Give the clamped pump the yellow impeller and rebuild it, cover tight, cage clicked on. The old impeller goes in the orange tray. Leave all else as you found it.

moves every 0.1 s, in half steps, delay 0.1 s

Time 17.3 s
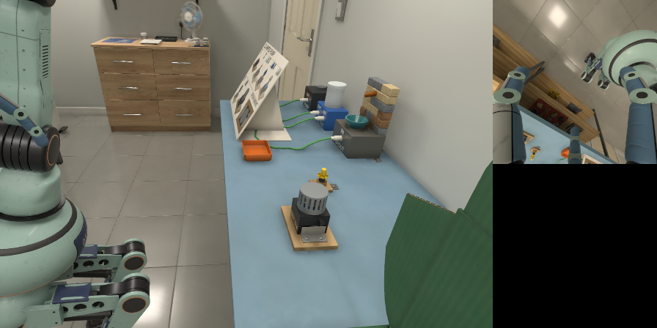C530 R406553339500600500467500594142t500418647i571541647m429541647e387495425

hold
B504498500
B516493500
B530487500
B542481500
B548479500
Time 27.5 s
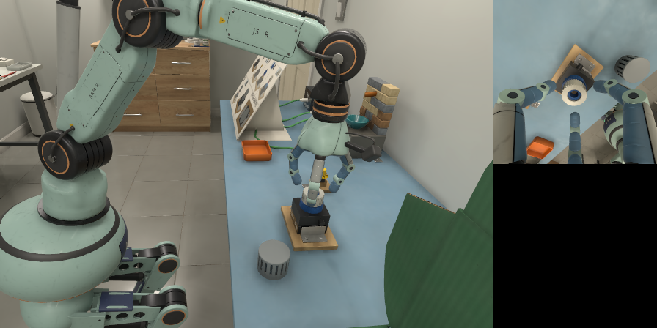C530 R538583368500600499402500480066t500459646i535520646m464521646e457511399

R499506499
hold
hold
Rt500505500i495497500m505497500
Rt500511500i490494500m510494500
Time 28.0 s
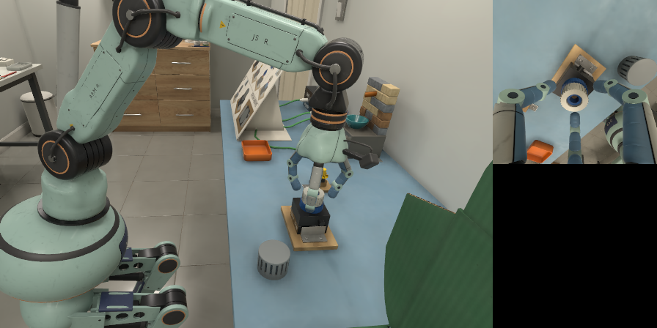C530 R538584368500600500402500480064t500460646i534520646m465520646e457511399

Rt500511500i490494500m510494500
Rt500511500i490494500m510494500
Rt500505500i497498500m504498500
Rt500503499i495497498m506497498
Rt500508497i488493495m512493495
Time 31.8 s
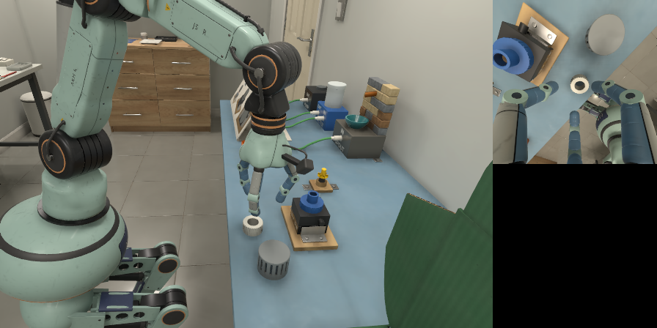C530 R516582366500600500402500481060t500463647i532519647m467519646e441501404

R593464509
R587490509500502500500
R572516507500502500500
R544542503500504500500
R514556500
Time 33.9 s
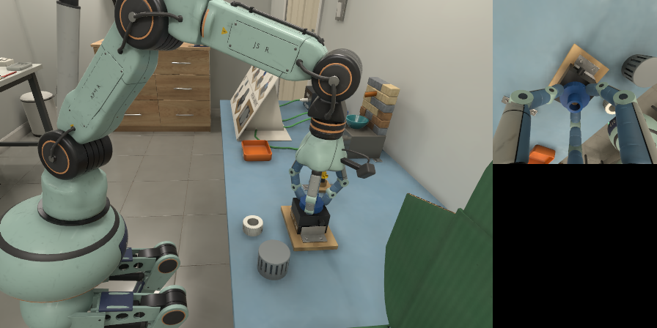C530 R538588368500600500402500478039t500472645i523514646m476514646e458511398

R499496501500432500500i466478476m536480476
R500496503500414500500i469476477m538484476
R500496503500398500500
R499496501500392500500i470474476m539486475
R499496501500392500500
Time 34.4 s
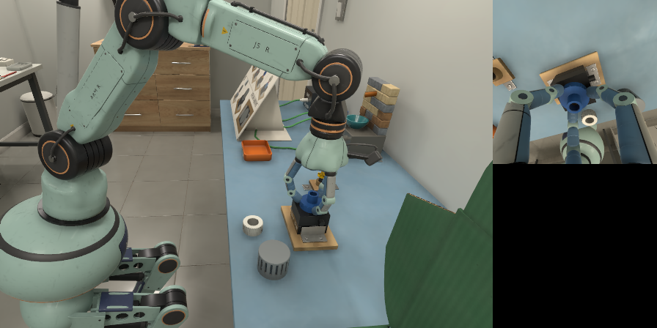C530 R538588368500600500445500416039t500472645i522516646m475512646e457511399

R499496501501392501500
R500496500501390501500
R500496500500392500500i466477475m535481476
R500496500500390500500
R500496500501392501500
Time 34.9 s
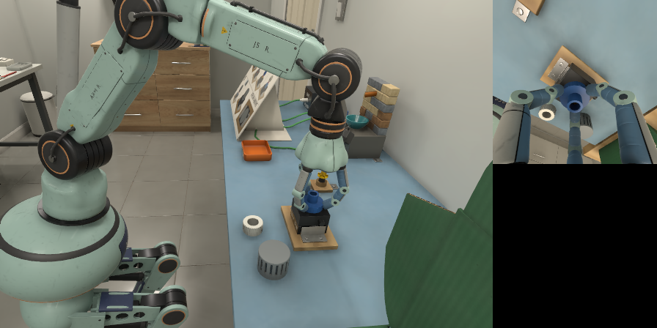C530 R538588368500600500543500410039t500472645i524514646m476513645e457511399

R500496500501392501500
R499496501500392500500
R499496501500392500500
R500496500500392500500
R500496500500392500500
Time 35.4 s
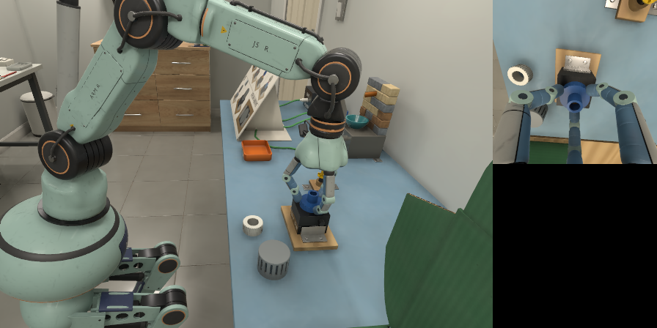C530 R538588368500600500600500491039t500472645i524514646m476513645e457511399

R500496500500392500500
R500496500499390501500
R500496500499392501500m536483477
R500496500500392500500
R500496500500392500500
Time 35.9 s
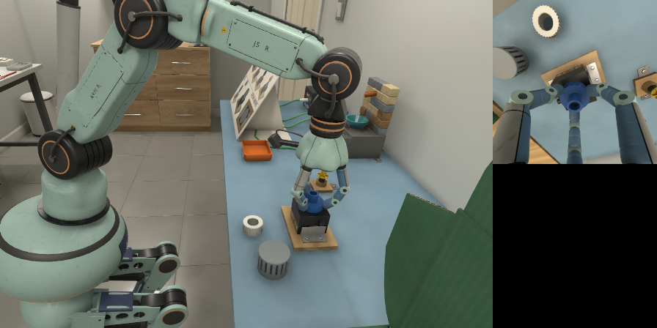C530 R538588368500600500559500581039t500472645i524514646m476513645e457511399

R500496500500392500500
R500496500500392500500
R500496500500396500500
R500494500500422500500
R499492501500452500500
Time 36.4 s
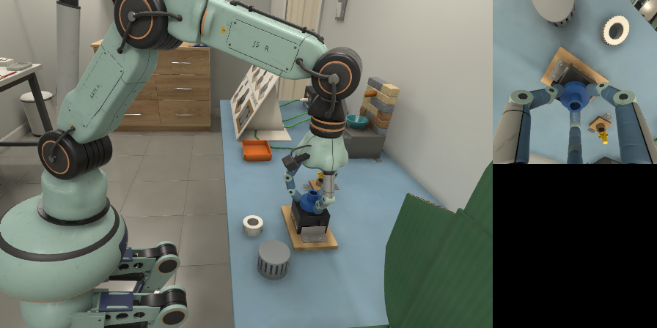C530 R538587368500600500466500594039t500472645i524513646m477514645e457511399

R497494500500476500500
R500492500
R500494500
hold
hold
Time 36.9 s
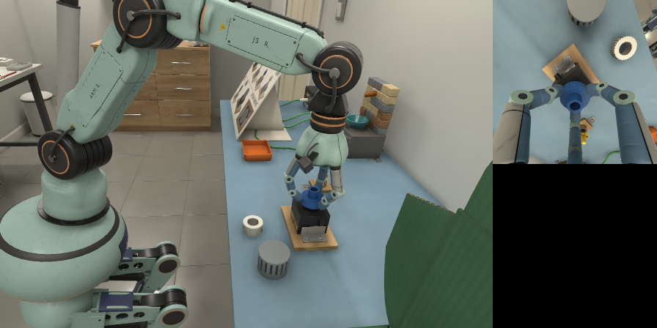C530 R538586368500600500451500587039t500472645i524513646m477514645e457511399

R500484500
R499468501
R490464507m534481477
R480468516
R459488533
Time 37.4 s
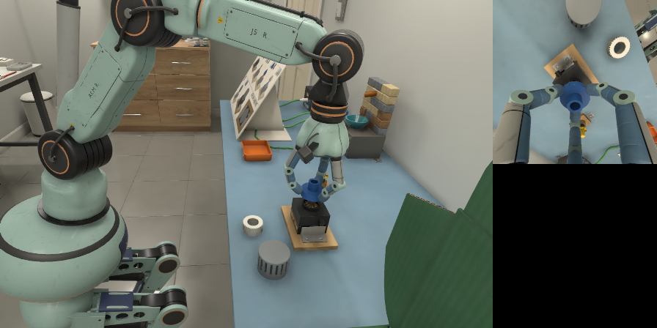C530 R537579369501600500451500587039t500472645i524513646m477514645e454509400

R442512549
R435534553
R435548553
R437560550
R445566543
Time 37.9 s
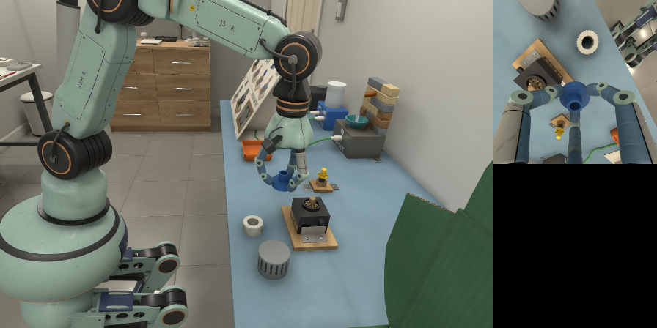C530 R521587382501600500452500587039t500472645i524513646m477513645e439500409

R459564533
R474558522
R484548512
R494532505
R499516501
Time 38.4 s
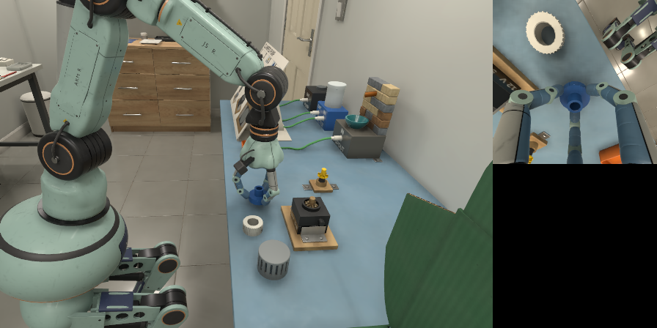C530 R512602389500600500452500587039t500472645i524513646m477513645e438499410

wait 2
Rt500515494i480488490m519490491
R500500500t500501500i499500500m501500500
R500498500t500498500i502501500m498501500
R500496500t500496500i503501500m497502500
R500484500t500495500i505502500m495503500
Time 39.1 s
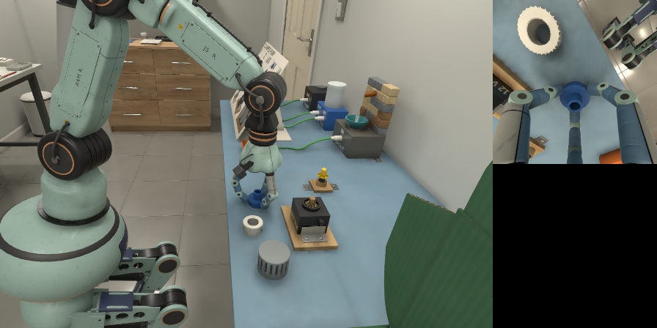C530 R512603389500600500452500587045t500470646i526515646m474515646e438499410

R500470500t500494500i505503500m495503500
R501454499t500497501
R504446496i501501501m498501501
R517442486
R535446473
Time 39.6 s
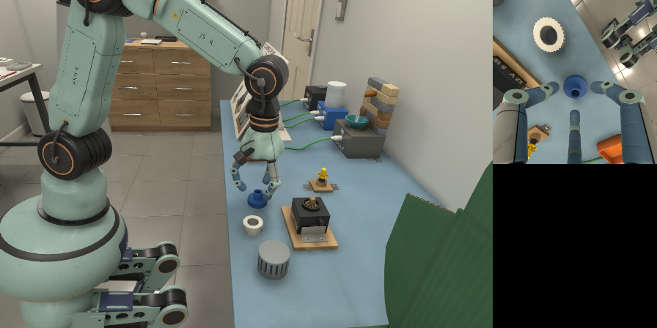C530 R513592388501600500452500587056t500464647i531518647m469518646e434498411

R552450457
R563454450
R567460446
R568468444
R563486450
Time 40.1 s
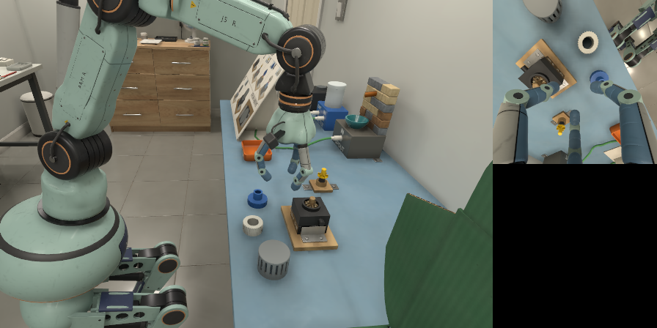C530 R528579376500600500451500587056t500464647i531518647m469518647e448505403

R551502458
R533516474
R516522488
R504516496
hold
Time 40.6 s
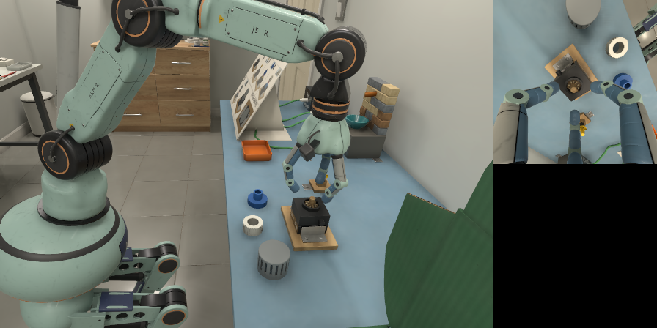C530 R538581368500600500451500587056t500464647i531518647m469518647e457511398

hold
hold
R501510501t500512500i489494500m511494500
R501520501
R500522500t500512500i488493500m511494500
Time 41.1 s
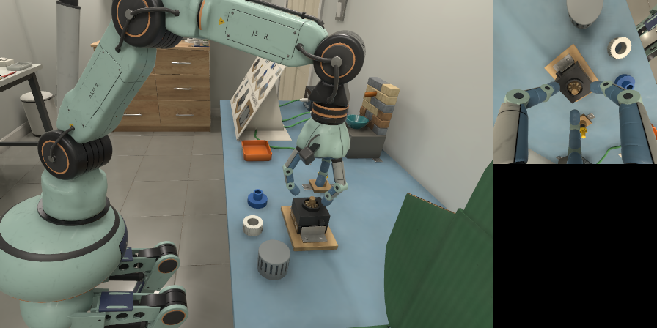C530 R538583368500600500451500587044t500471647i526515647m474515647e457511399

R500520500t500512500i488493499m512493499
R500512500t500512500i488493499m511493499
Rt500503499i494497498m505497498
Rt500511494i485491491m515492492
Rt500503499i496498499m503498499
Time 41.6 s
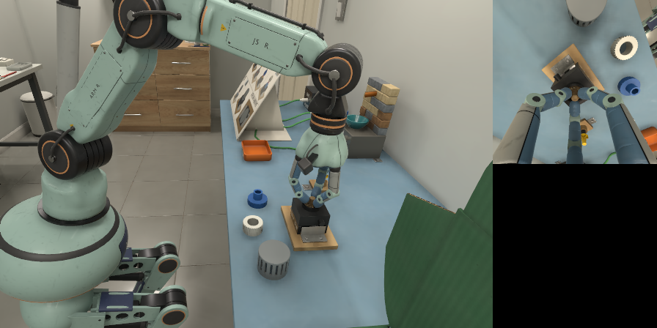C530 R538586368500600500451500587011t500485646i511506646m488507645e457511399

Rt500512495i487492493m513493493
Rt500521489i476487483m523486483
R500496500t500525485i471484476m528483477
R500482500i472484476
R500462500t500523485
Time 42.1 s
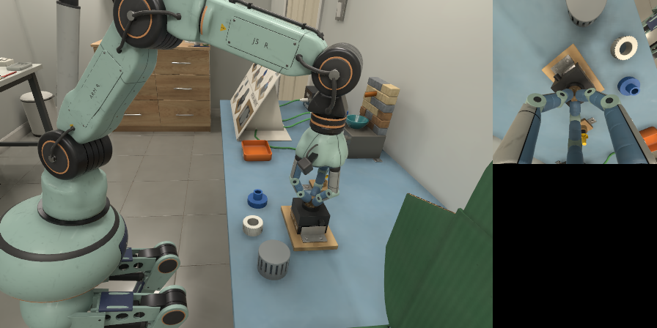C530 R538586368500600500451500587005t500489645i508505645m490506645e457511399

R500434500m528483477
R498416504
R492428521
R487450542
R479480569
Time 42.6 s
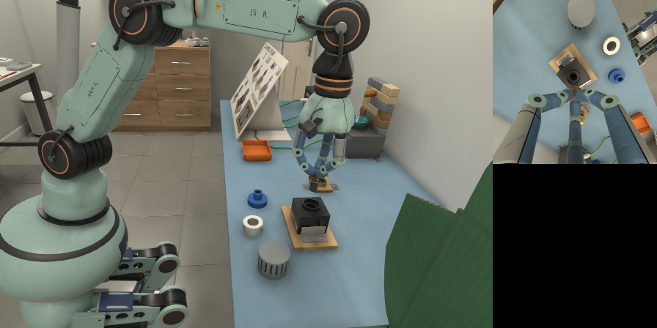C530 R537568371501600500451500587005t500489645i508505645m490506645e454508401

R473506591
R470518599
R467520602
R467520602
R467520605
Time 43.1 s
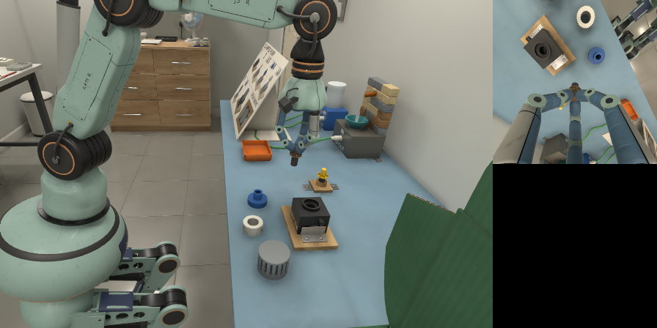C530 R529570397500600500451500587005t500489645i508505645m490506645e441501411

R467520602
R468520604
R468518604
R468520604
R468520604
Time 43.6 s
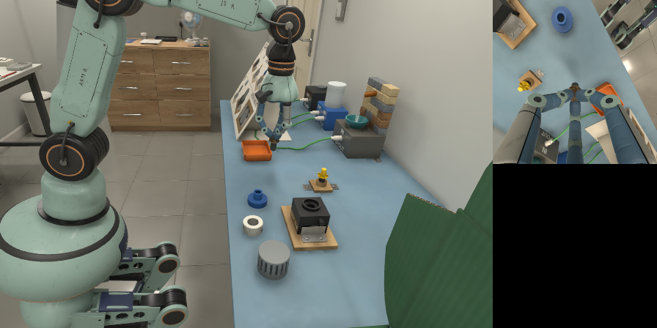C530 R520576426500600500452501587005t500489645i508505645m490506645e434498416

R468520601
R473526588
R478534570
R489534543
R495532518
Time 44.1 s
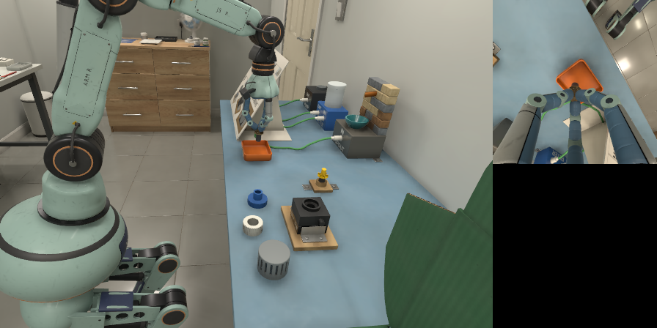C530 R513583449500600500451500587005t500489645i508505645m490506645e434499419

R500518506
R500506500500500500500
R500500500
hold
R500502500
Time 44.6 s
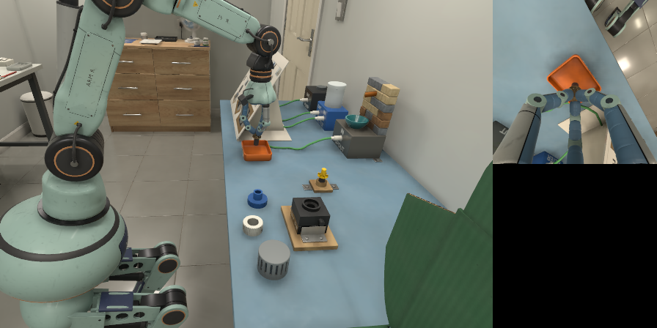C530 R512587451500600500452500587005t500489645i508505645m490506645e435499419

R503516503
R503530506
R503534506
R501530501
R500518500
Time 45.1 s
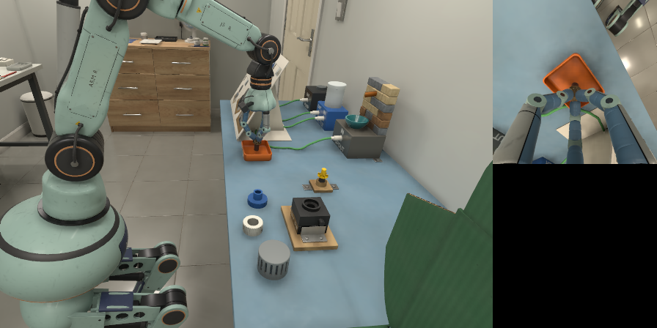C530 R513594452500600500452500587005t500489645i508505645m490506645e437500421

hold
R500502500
hold
Rt500517490i479488484m522486484
Rt500506497i492495496m508495496
R500500500t500499500i501500500m499500500
R500498500t500497500i502501500m497502500
R500496500t500496500i504502500m496502500
R500482500t500490500i510506500m491505500
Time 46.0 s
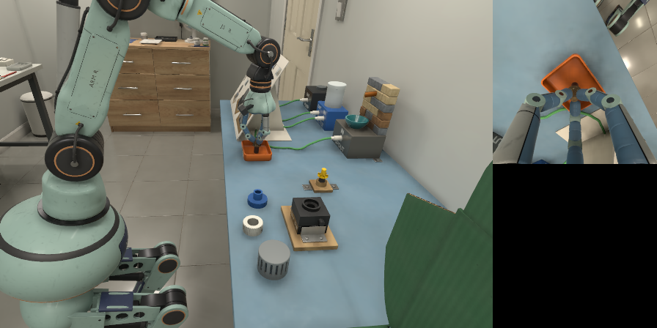C530 R513594452500600500452500587011t500486646i510506645m488508645e437500421

R503466497m493504501
R510454488t500495501i507504501
R522450477i503501501
R541458456
R562470437
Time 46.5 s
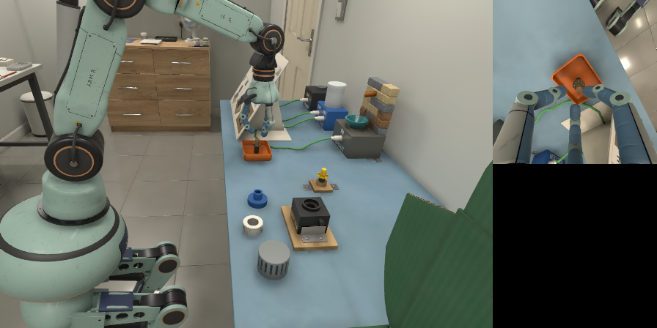C530 R517583448500600500451500587030t500477647i520512646m481512646e437500419

R569486427
R572496425
R572502425
R573506423
R573512420
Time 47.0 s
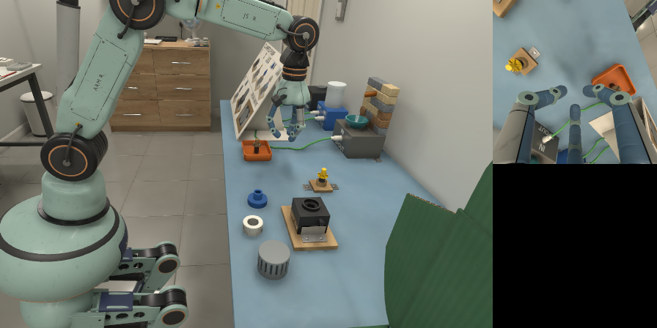C530 R536580427500600500451500587030t500477647i520511646m481512646e452507416

R571516423
R563520433
R554522444
R538520462
R522518477
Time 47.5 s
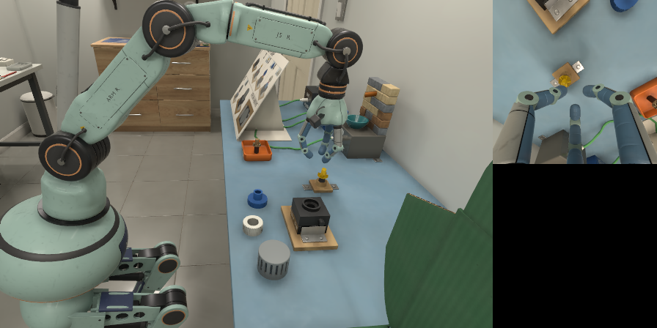C530 R553585409500600500451500587030t500477647i520511646m481512646e466519411

R509510489
hold
hold
hold
hold
hold
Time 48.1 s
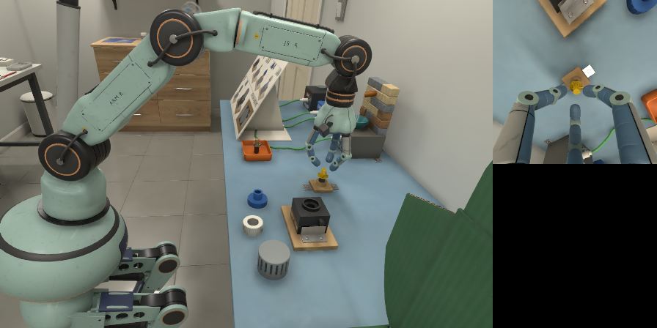C530 R555587407500600500451500587030t500477647i520511646m481512646e467520410

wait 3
R497510503t500505500i496498500m503498500
R496522504
R498524504t500506500i496498500m503498500
R499520501t500505500i496498500m503498500
R500512500t500505500i496498500m503498500
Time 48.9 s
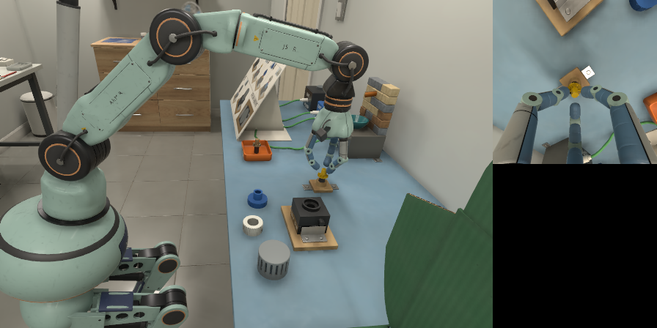C530 R554591407500600500451500587020t500483647i516509646m484510646e467519411

Rt500505500i496498500m503498500
Rt500505500i496497500m503498500
Rt500506500i496497500m503498500
Rt500506500i496497500m504498500
Rt500506497i493496496m506496497
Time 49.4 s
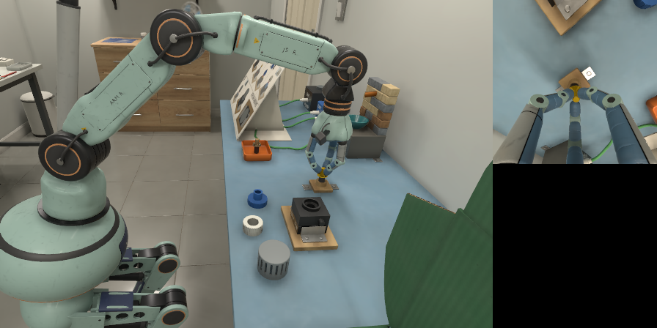C530 R554592407500600500451500587009t500491648i511507647m487508647e467520411

Rt500516489i478488485m521488486
R500500500t500526480i467481471m532481472
R500484500t500528479i465480467m535480468
R499466499t500526480
R496444493i466482468m534480469
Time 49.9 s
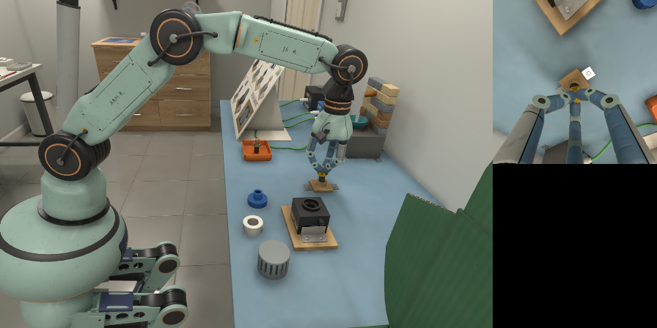C530 R554590407500600500451500587004t500494645i510505646m489507646e467519411

R492432483t500525481
R484432460
R475444438
R467460421
R463478411
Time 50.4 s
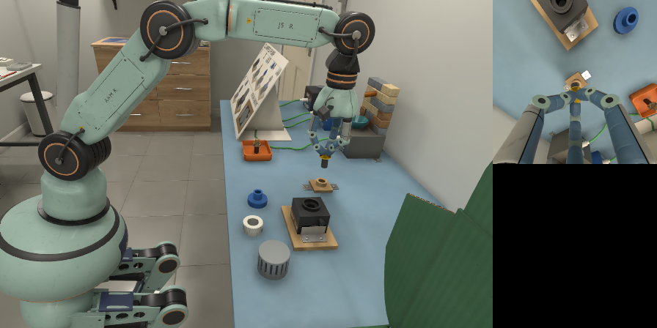C530 R550574397501600500451500587004t500494645i509505646m489507646e462514406

R461494405
R462504407
R466512420
R473520433t500525482i465483468m534480468
R482522457
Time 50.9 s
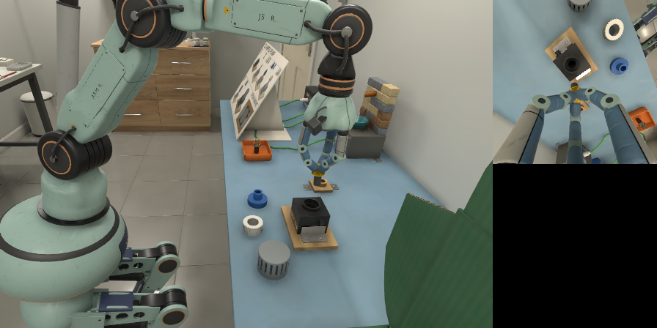C530 R540574373501600500451500587004t500494645i509505646m489507646e456510400

R491520476
R496512490
hold
hold
hold
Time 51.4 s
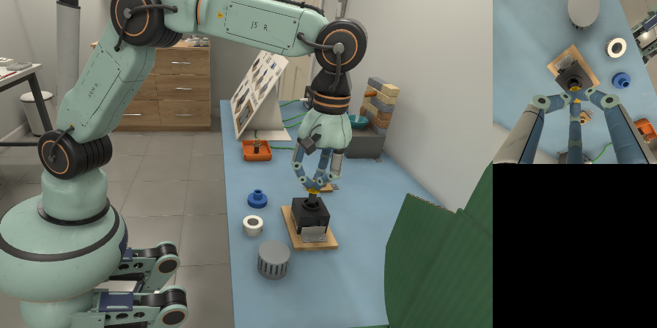C530 R538577368500600500451500587004t500494645i509505646m489507645e456510399

R499502501
R499506501
R499510501
R500510500t500524483i464484468
R500510500
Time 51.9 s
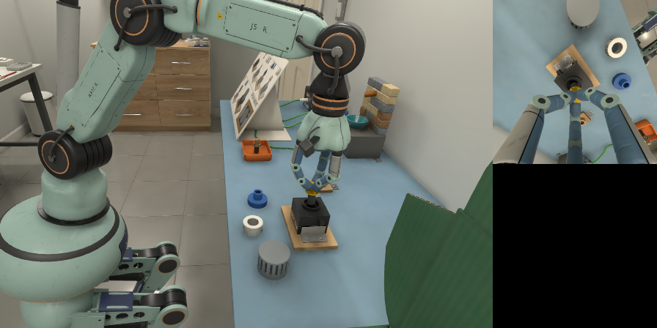C530 R538579368500600500451500587004t500494645i509505646m489507645e456510399

R500510500
R500510500
R500510500
R501510499
R501510499
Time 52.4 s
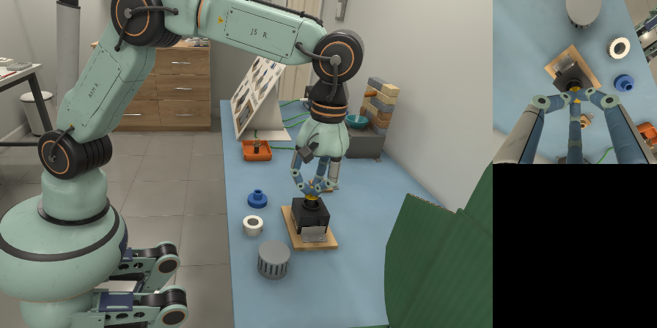C530 R538582368500600500451500587004t500494645i509505646m489507645e456510399

R500510497
R500508497
R501508499
R501510499
R501510499
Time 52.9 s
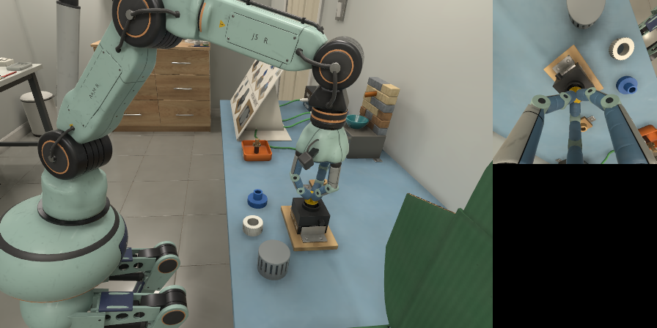C530 R538584367500600500451500587004t500494645i509505646m489507645e457511399

R500510497i464485467m535480467
R500510497
R501510499
R501508499
hold
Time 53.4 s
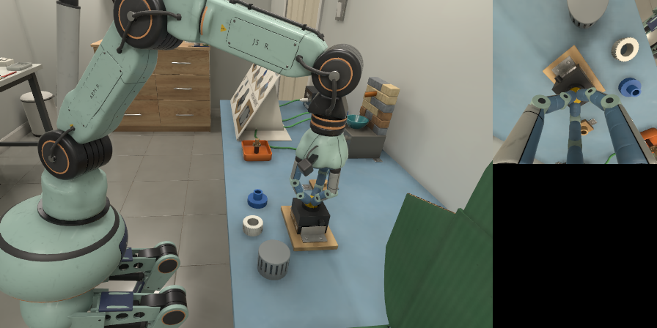C530 R538587367500600500451500587004t500494645i509506645m489507645e457511398

Rt500523484m535481468
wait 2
Rt500513492i478490485m522488485
Rt500501499i497499499m503499499
R500500500t500498500i501501500m499501500
R500496500t500497500i503502500m497502500
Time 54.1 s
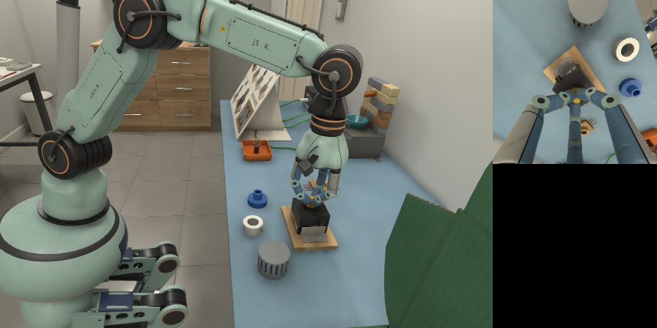C530 R538587367500600500452500587008t500492646i511506646m487508646e457511398

R500482500t500489500i507505500m493504500
R499464501t500475501i520512500m480511500
R488454508t500471501i523513500m477513500
R475454520m485508500
R453478541i508505500
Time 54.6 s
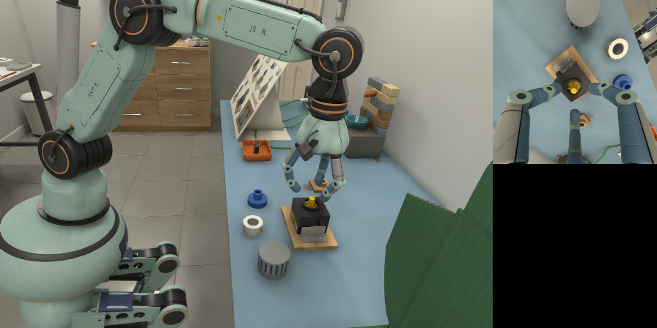C530 R536577369501600500452501587061t500462647i533519646m466520646e454508400

R434510556
R427534563
R427548560i501500500
R437554553
R448552543
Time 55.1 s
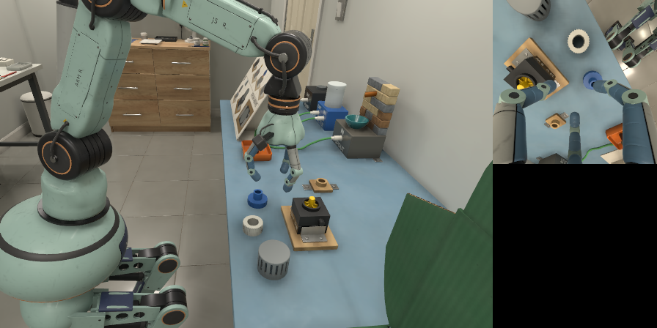C530 R517587385501600499452501588066t500459647i535521646m465520646e437499410

R465542530501500501500
R480530516
R493516507
R499506501
hold
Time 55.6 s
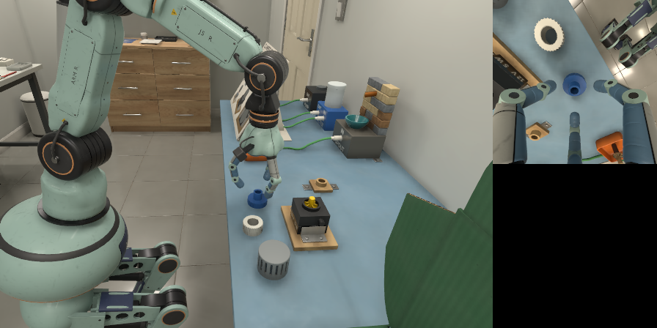C530 R512594389500600500452500588066t500459647i536520646m465520646e434498411

hold
R500510500t500505500i496498500m504498500
R500520500
R500532500t500505500i496498500
R501538499t500505500i496498500m504498500
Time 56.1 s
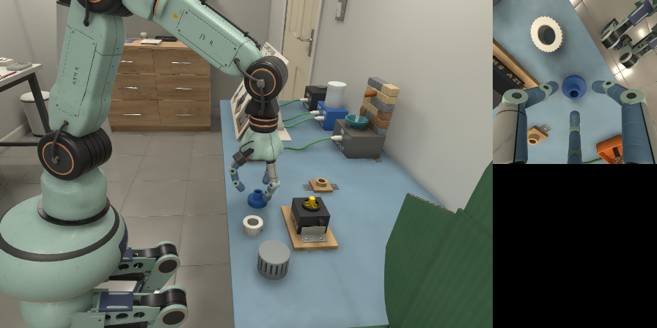C530 R512598389500600500452500588058t500464647i532519646m468518646e435498411

R500532500t500505500i496498500
R500520500t500505500i496498500m504498500
R500510500t500505500i496498500m504498500
R500504500t500505500i496498500
Rt500505500i496498500m503498500
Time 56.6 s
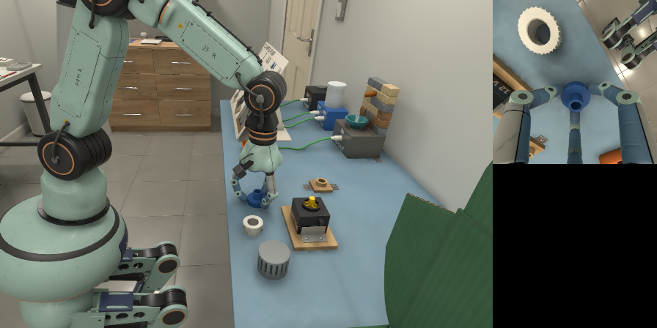C530 R512603389500600500452500588045t500472647i527516646m473516646e438499410

Rt500499500i501500500m503498500
Rt500506498i493495498m507496498
Rt500519492i478486489m522487490
Rt500529485i465480478m533481479
R500498500t500531483i463478475m536479476
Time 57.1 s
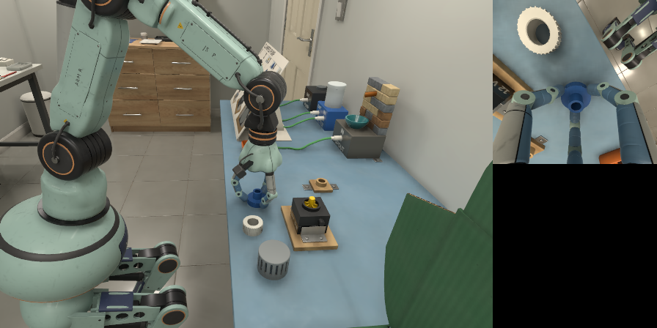C530 R512603389500600500452500588040t500474646i525515646m475514646e438499410

R501486499
R506470495500498500500t500529484
R517452486i465478476m536480476
R529440476500498500500
R544436465500498500500
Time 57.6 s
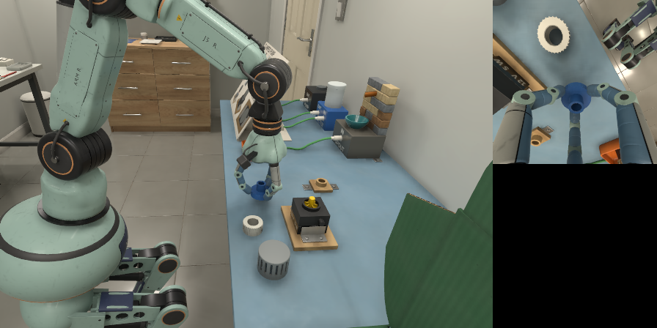C530 R516593386500600500450500587039t500475645i524515646m475514646e437499410

R554438458500498500500
R561446451500496500500
R564458448
R564470448500498500500
R555484457500498500500
